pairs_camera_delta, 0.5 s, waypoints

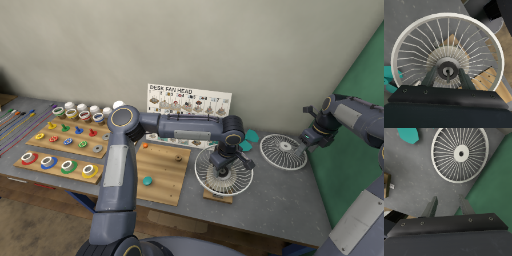R 450 91 667, 0 70 71, 95 -23 22, 52. L 118 163 651, 0 70 71, -83 39 -38, 54. Base. Camera 712, 0 -70 -71

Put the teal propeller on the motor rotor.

R: position x=-13 y=-9 z=+14 | L: position x=-1 y=-34 z=-35 rotation rx=-0.1 ry=-22.3 rz=-22.4 | base forward=+0 left=+0 turn_left=+0.0
